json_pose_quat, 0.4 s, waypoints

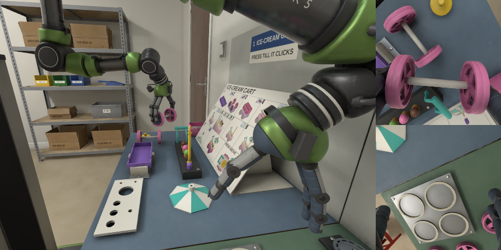R 552 -342 119, -17 5 -98, 93 -33 -18, 126, tips 0 -75 146, 12 74 147, -12 74 147. L 425 220 129, 0 0 -100, 68 73 0, 102, tips 0 59 146, 12 -60 147, -12 -60 147. Base. Camera 399 -541 313, 17 94 -29, 99 -17 1
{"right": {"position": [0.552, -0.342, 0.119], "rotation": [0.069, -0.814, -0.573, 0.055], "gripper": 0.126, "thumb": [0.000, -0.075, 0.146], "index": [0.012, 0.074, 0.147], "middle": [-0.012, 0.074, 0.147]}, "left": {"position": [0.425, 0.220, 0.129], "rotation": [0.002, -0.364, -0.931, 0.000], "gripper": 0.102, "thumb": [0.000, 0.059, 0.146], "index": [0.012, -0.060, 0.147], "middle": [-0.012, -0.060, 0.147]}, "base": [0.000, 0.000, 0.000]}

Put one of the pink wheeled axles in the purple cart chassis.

{"left": {"position": [0.356, 0.127, 0.118], "rotation": [0.002, -0.626, -0.780, 0.000], "gripper": 0.087, "thumb": [0.000, 0.042, 0.147], "index": [0.012, -0.045, 0.148], "middle": [-0.012, -0.045, 0.148]}}
